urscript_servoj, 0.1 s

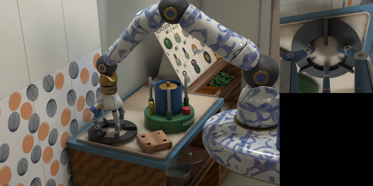R joints -17 47 -8 89 9 44 42, 569 104 826, 0 0 -100, 80 -60 0, 68, tips 0 -42 147, 37 21 147, -36 21 146. Torso joints 521. Base. Camera -292 1380 1610, 46 -80 -39, -88 -48 -6
servoj([-0.3002, 0.8196, -0.1447, 1.5618, 0.1517, 0.7732, 0.7380])
rq_move(132)
set_thumb([0.000, -0.042, 0.147])
set_index([0.037, 0.021, 0.147])
set_middle([-0.036, 0.021, 0.146])
set_torso([0.521])
set_base([0.000, 0.000, 0.0000])

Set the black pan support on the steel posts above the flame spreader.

servoj([-0.2998, 0.8221, -0.1442, 1.5617, 0.1522, 0.7703, 0.7377])
rq_move(79)
set_thumb([0.000, -0.059, 0.147])
set_index([0.052, 0.029, 0.147])
set_middle([-0.051, 0.030, 0.146])
set_base([0.000, 0.000, -0.0001])
